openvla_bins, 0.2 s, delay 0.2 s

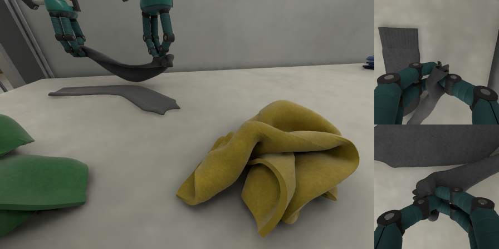R -71 -191 365, 1 84 55, -69 -39 61, 0, tips 0 -5 141, 12 6 144, -12 6 144. L -343 -230 425, -1 85 53, -16 -52 84, 0, tips 0 6 141, 12 -7 144, -12 -7 144. Base. Head 0 32. Camera 932, 0 -85 -53

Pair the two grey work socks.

127 136 125 128 128 128 1 128 128 128 128 128 128 128 128 128 126 136 125 128 128 128 0 128 128 128 128 128 128 128 128 128 128 128 128 128 128
